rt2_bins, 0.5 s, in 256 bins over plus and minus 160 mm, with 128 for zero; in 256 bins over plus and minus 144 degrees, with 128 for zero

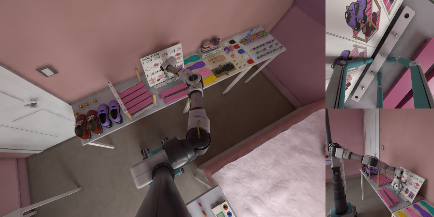R 674 -422 15, 0 0 -100, -100 -2 0, 51, tips 0 -32 199, 28 17 200, -28 16 200. Base. Camera 34 -34 1171, 32 -16 -93, -44 -90 0

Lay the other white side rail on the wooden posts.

0 128 128 127 128 128 128 181 128 129 129 127 127 128 129 128 128 128 128 128
